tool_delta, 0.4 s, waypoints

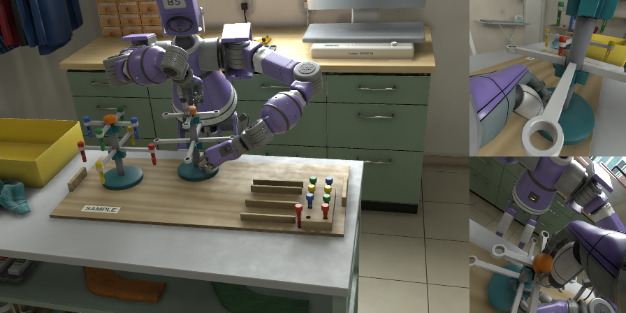R -200 692 1603, 1 100 1, 28 -1 96, 36, tips 16 21 125, 24 72 125, 7 72 125, -10 40 66. L -169 886 1580, -46 74 49, 81 13 57, 4, tips 15 -38 125, 23 -56 125, 6 -57 126, -10 -40 66. Base. Camera 934, -4 48 88, 100 9 0

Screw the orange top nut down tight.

R501498502502500568481t503535488i498482495m499484494r500500496 L494503508499500499504t500501499i500499500m499493504r500500500 B500500501
